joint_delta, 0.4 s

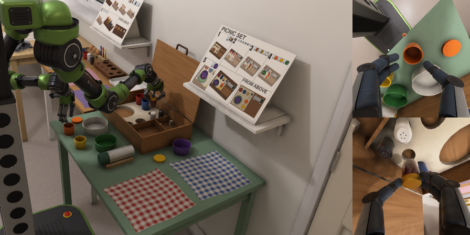R joints -32 35 65 -25 -62 -103, 684 155 134, 19 43 -88, -87 50 5, 35, tips 0 -26 145, 12 25 147, -12 26 147. L joints -48 -43 143 -41 -100 -94, 208 187 99, 0 0 -100, 70 71 0, 50, tips 0 34 145, 12 -33 146, -12 -33 146. Torso joints 618. Base. Camera -219 -1369 1027, 50 71 -49, 84 -53 9

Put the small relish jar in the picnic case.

R497512415478566542485t500510497i500491498m500491498 L500500500500500500501t500500500i500500500m500500500 B500500500
